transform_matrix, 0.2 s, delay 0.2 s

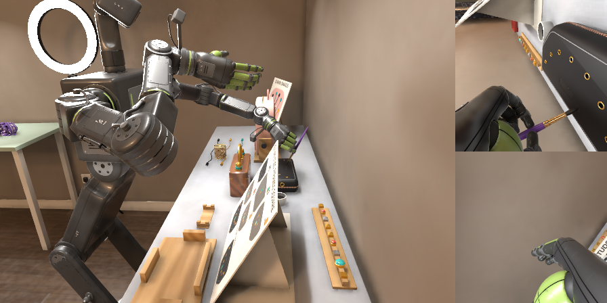R 411 -19 509, 45 89 -2, 82 -43 -38, 96, tips 15 -12 123, 21 106 124, 4 106 125, -13 107 122, -28 104 102. L 565 360 119, 82 3 -58, -6 100 -2, 0, tips 18 -35 107, 19 -54 108, 7 -45 63, -10 -43 56, -22 -42 51. Base. Camera 557 -863 577, -21 91 -35, 98 21 -5
right matrix: 0.346 0.821 0.454 0.411 -0.160 -0.426 0.891 -0.019 0.924 -0.381 -0.016 0.509; gripper: 0.096; thumb: 0.015 -0.012 0.123; index: 0.021 0.106 0.124; middle: 0.004 0.106 0.125; ring: -0.013 0.107 0.122; little: -0.028 0.104 0.102
left matrix: -0.575 -0.060 0.816 0.565 -0.054 0.998 0.035 0.360 -0.816 -0.024 -0.577 0.119; gripper: 0.000; thumb: 0.018 -0.035 0.107; index: 0.019 -0.054 0.108; middle: 0.007 -0.045 0.063; ring: -0.010 -0.043 0.056; little: -0.022 -0.042 0.051
base: 0.000 0.000 0.000

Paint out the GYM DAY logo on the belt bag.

right matrix: 0.346 0.821 0.454 0.411 -0.161 -0.425 0.891 -0.019 0.924 -0.381 -0.015 0.509
left matrix: -0.574 -0.060 0.816 0.568 -0.054 0.998 0.035 0.339 -0.817 -0.024 -0.576 0.119; thumb: 0.019 -0.044 0.103; index: 0.021 -0.044 0.102; ring: -0.011 -0.042 0.057
